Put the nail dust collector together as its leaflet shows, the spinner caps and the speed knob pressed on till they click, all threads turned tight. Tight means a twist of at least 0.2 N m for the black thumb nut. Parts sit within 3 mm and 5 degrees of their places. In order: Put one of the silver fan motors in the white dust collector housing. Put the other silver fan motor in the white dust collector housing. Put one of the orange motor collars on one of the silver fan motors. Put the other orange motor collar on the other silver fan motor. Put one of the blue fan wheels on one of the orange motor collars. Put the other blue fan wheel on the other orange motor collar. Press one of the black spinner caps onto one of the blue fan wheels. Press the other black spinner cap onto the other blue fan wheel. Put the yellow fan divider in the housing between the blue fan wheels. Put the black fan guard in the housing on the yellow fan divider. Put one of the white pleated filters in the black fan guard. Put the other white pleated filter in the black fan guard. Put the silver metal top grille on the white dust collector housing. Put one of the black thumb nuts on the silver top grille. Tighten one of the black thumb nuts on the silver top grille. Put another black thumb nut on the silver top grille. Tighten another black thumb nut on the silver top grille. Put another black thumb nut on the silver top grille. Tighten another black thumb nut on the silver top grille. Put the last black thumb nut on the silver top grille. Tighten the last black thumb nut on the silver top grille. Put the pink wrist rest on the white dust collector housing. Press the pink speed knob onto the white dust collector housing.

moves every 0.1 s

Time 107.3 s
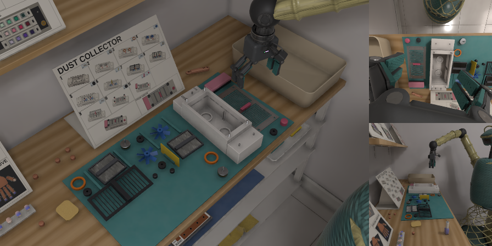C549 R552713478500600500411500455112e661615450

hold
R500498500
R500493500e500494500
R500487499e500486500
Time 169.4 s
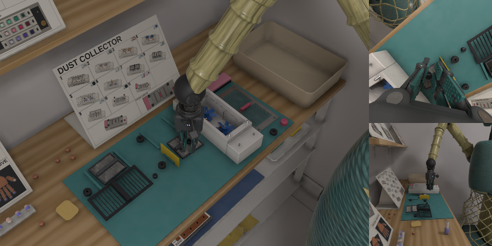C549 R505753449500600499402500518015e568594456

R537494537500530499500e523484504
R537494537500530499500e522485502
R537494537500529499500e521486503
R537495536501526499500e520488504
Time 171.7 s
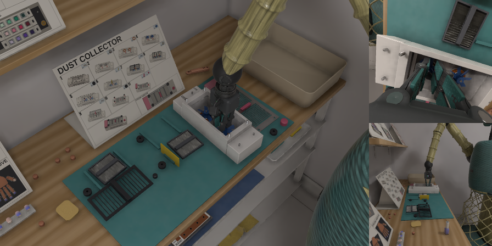C549 R530762475501600499434501575015e575593462

R500505500
R500506499
R500506499
R500506500e498504503
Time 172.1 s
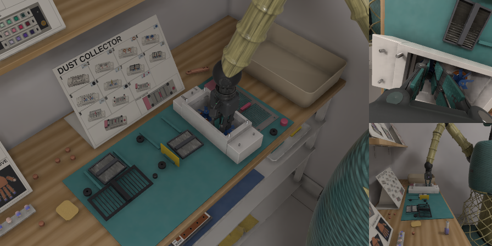C549 R531765474501600499434501575015e574594462

R500505500e499504503
Re499502501
hold
hold
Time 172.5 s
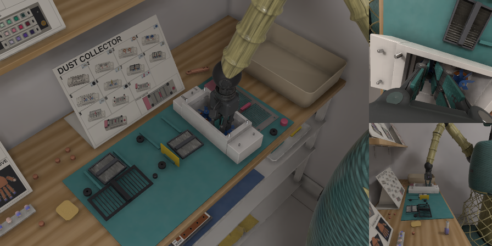C549 R531765475501600500434501575015e573595463

hold
R500504500
R500506500
R500508500
R500509500
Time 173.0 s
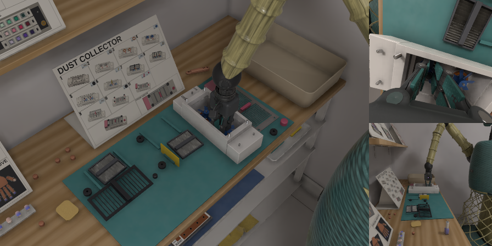C549 R530766475501600500434501575015e572596462

R500508500
hold
R500504500
R500501500
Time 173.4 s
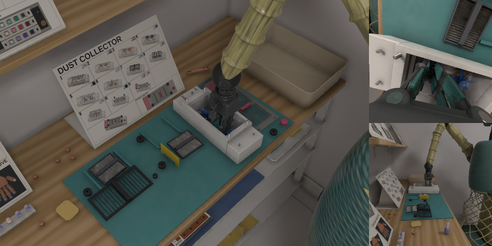C549 R530766475501600500434501575015e572596462

R500498500
R500495500
hold
hold
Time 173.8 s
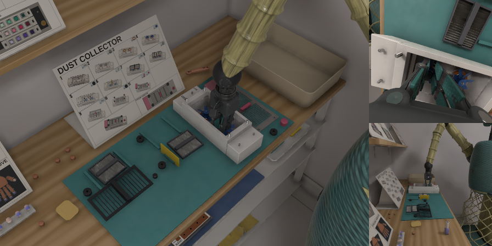C549 R531764475501600499434501575015e574595463

hold
R500502500
R500503499
R500502499
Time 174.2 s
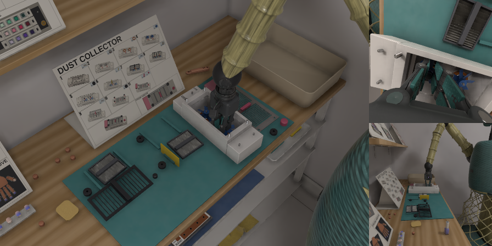C549 R531765475501600499434501575015e573595463

hold
hold
R500499500500500500510
R500499500500500500509
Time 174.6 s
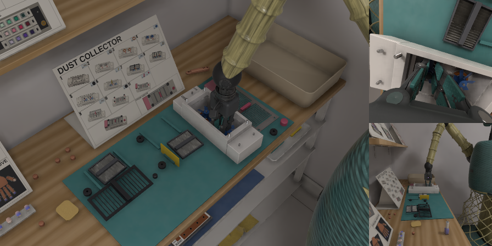C549 R531765475501600499434501575023e573595463

hold
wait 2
R500499500
R500490500
R500477499
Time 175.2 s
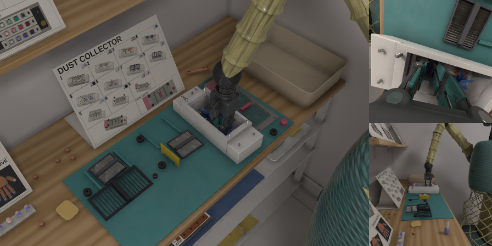C549 R530764475501600499434501575024e574594462

R499469498e523480496
R498469497500497500500
R491477494500493500500
R480487486500489500500
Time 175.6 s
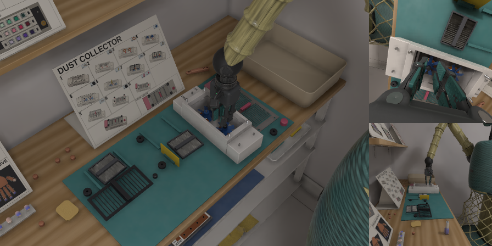C549 R529752473500600500430500572024e583587460

R469497478500484500500
R462505471500478500500e479513499
R458510469500472500500e475518502
R457513468500469500500e474522502
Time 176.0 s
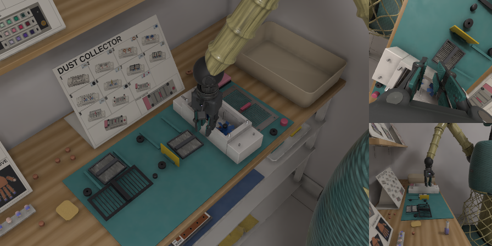C549 R514752462501600500411501546024e575591458

R455513467500467500500e473524503
R455512466500466500500
R455512467499467501500
R456514467499468501500e474529503
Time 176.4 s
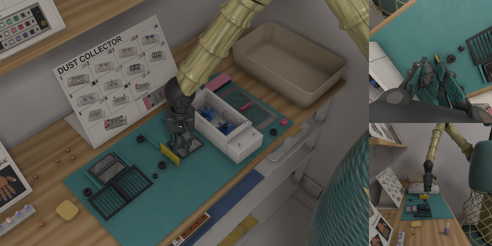C549 R494758447501600500400501498024e563602459

R458514469500471501500e474530502
R462517471500475501500
R470519477500482501500
R482521486500488501500
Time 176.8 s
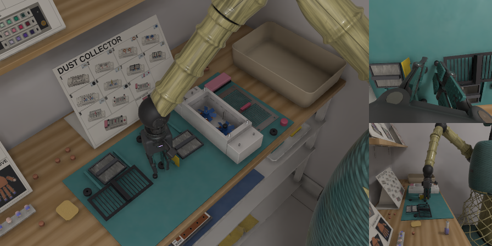C549 R478765435501600500408501462024e551614458

R492516494500493501500
R498507498
R500501500
hold
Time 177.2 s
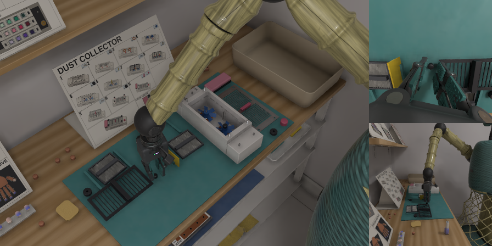C549 R476769433500600500410500456024e548618458

hold
hold
hold
R500500501
hold
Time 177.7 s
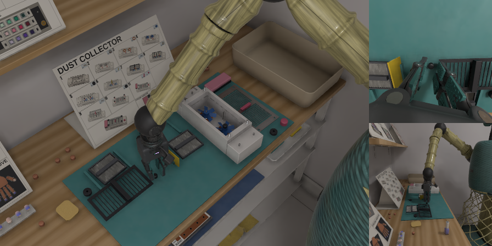C549 R476769434500600500410500456024e548618458

hold
hold
R500500499500500500491
R499501498
hold
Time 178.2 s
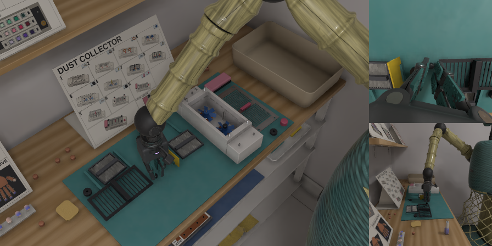C549 R476770433500600500410500456015e548618458

hold
hold
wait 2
R499506500
R499511500e496510503
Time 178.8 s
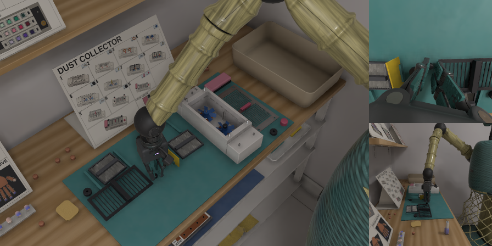C549 R476771433500600500410500456015e547619457

R500511500e496510503
R500508500e497506501
R500504500e497503500
R500502499e499501500
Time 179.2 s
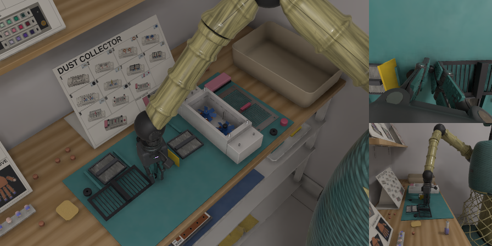C549 R475774433500600500410500456015e546622458

Re500500499
hold
R501499500500500500485
hold
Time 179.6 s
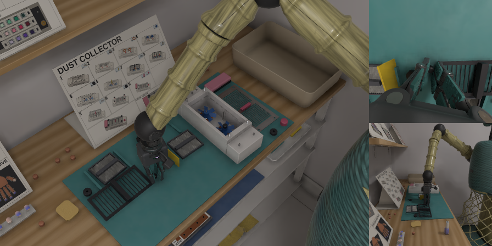C549 R476775433500600500410500456012e546622458

R500500500
hold
hold
hold
R500488500
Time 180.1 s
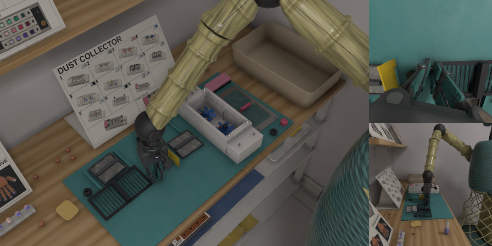C549 R476774433500600500410500456011e546622458

R501478501500501500500
R505473506500504500500
R510475513500509499500
R517479525500515499500e522481511
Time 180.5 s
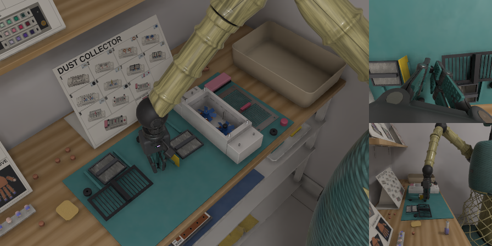C549 R478763437500600500406500465011e552614458

R525484535499520500500
R530487541499524500500
R531489544500527500500
R531490544501530499500e524482508
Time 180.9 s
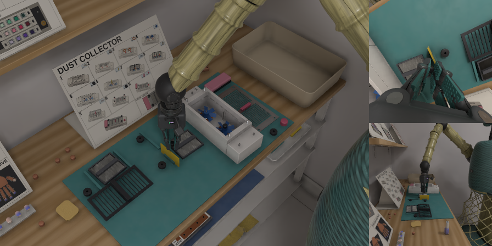C549 R491758456500600499400500502011e563605464

R531490544500531499500e524484509
R532490546500530499500e523484507
R532490545500530499500e522486507
R532490544501529499500e522487507
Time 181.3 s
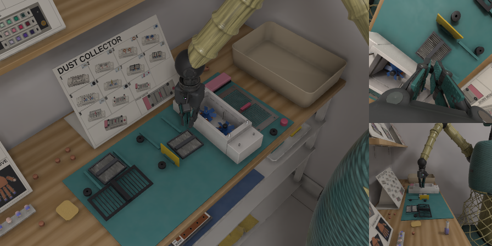C549 R505754475500600499411501546011e574599468

R531491543501527500500
R528494540500522500500
R525499535500518499500
R517508526501513499500
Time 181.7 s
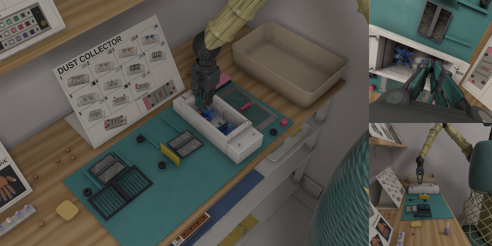C549 R516752492500600499430501572011e582595472

R510516515501509500500e497509506
R504521506e492513507
R501521502
R500514500
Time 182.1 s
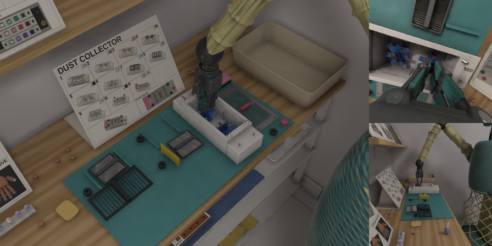C549 R518761495500600499434501575011e580600475

R500506499
R500501499
hold
hold
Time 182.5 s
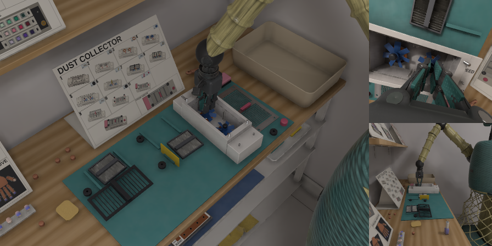C549 R518761494500600500434500575011e578601475

hold
hold
hold
R500500499
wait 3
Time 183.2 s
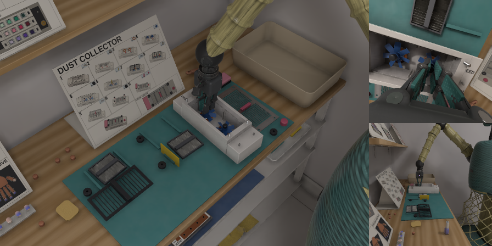C549 R518762494500600500434500575011e578601475

R501501500
R501503500
R501505500
R500506500
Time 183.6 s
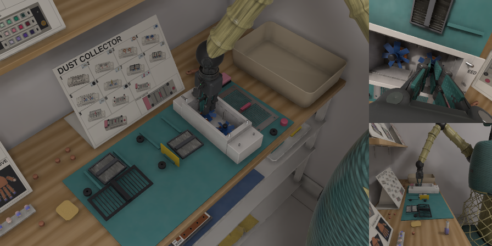C549 R519763494500600500434501575011e578602475

R500505500
R500504500
hold
R500501499
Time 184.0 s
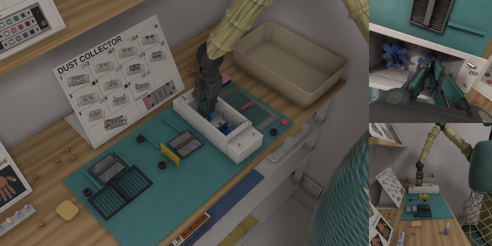C549 R518764494500600500434500575011e577603475

hold
hold
R500504500
R500506500
R500507500
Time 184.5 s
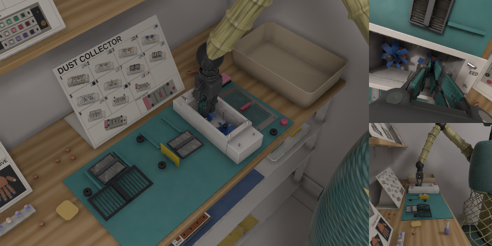C549 R518764494500600500434500575011e577603475

R500509500
hold
hold
R500505499
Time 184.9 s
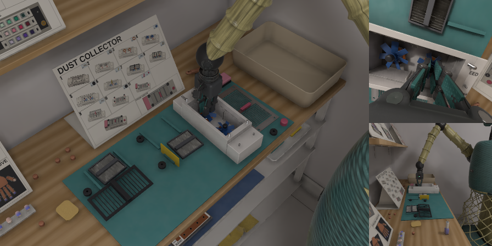C549 R518765494500600500434500575011e576603475

R500501499
R500498500
R500496500
R500495499
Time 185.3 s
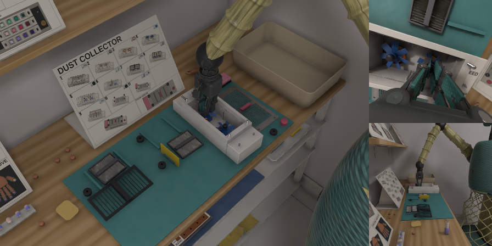C549 R518764494500600500434500575011e577602475

hold
R500499500
hold
hold
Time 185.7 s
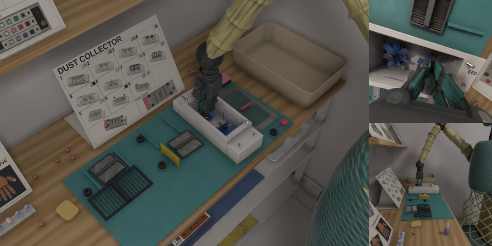C549 R518764494500600500434500575011e577602475

hold
R500502499
R500504499
hold
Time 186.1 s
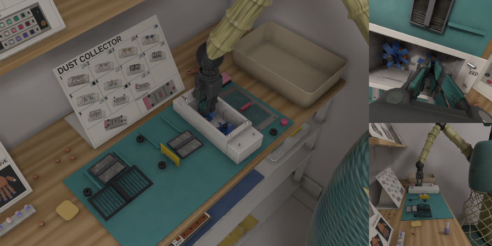C549 R518764494500600500434500575011e576603475

R500500500
hold
hold
R500500500500500500519
R500499500
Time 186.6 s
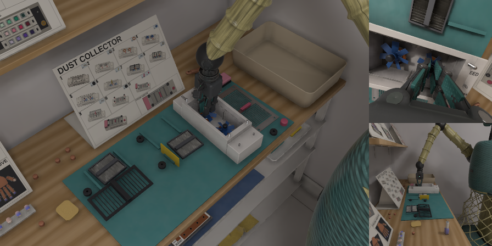C549 R518765494500600500434500575012e576603475

hold
hold
hold
R500498499
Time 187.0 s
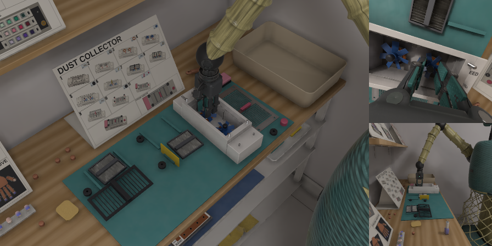C549 R518764494500600500434500575030e577603475

R500490499e507495500
R500478500e514487498
R499470499500498500500e517483496
R498471496500495499500e516484495
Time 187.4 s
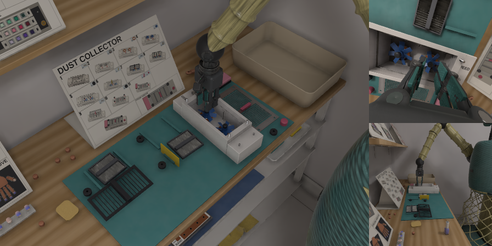C549 R518755494500600500433500574030e581598474

R493477490500489499500
R486486480500482500500
R479495470500473500500
R473502463500463500500e490509504
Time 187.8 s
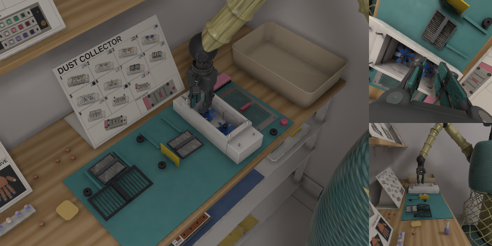C549 R511750484500600500412500548030e583595471

R471506460499458500500e489515508
R472507461499456500500e487517509
R472508461500455500500e486519508
R471507461500455500500e484520508
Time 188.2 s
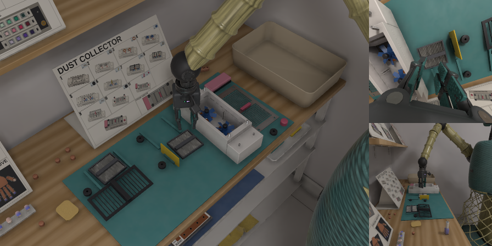C549 R499753467501600500401501483030e577602474

R472510461500457500500e482522506
R473512462499461501500
R478515469499469501500
R485517480500479500500
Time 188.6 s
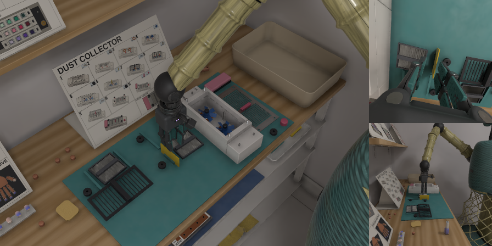C549 R489758452501600500424500435030e568611475

R493515489500488500500
hold
R500501499
R500499500
